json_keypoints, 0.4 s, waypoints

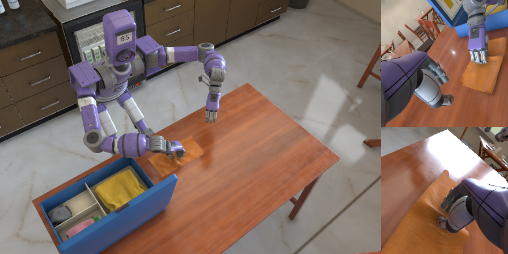R 558 16 15, 0 1 -100, 2 100 1, 20, tips 16 35 122, 21 72 125, 4 68 125, -13 69 121. L 565 233 173, 7 -7 -100, -70 71 -9, 30, tips 15 -25 124, 21 -69 125, 4 -70 125, -13 -70 121. Base. Camera 1401 -590 1486, -49 41 -77, 61 79 3
{"right": {"points": [558.6, 14.6, 134.6, 558.0, -3.9, 14.4, 558.7, 36.1, 14.9], "thumb": [16.0, 34.8, 122.0], "index": [20.9, 71.8, 124.8], "middle": [4.0, 67.7, 124.8], "ring": [-12.6, 68.6, 121.2]}, "left": {"points": [557.6, 241.2, 292.5, 548.2, 250.9, 170.7, 582.8, 215.7, 175.3], "thumb": [15.2, -24.7, 124.0], "index": [21.0, -69.1, 125.2], "middle": [4.1, -69.6, 125.1], "ring": [-12.6, -69.8, 121.3]}, "base": [0.0, 0.0, 0.000]}

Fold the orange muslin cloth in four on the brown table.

{"right": {"points": [559.1, 11.1, 134.8, 558.5, -9.9, 14.5, 559.2, 35.1, 15.1], "thumb": [14.8, 30.0, 123.3], "index": [20.9, 72.7, 124.8], "middle": [4.0, 67.0, 124.9], "ring": [-12.6, 65.8, 121.2]}, "left": {"points": [557.7, 241.1, 292.5, 548.1, 251.0, 170.7, 582.9, 215.6, 175.3], "thumb": [15.3, -24.5, 124.0], "index": [20.9, -69.1, 125.2], "middle": [4.1, -69.7, 125.1], "ring": [-12.6, -69.9, 121.3]}, "base": [0.1, -0.1, 0.000]}
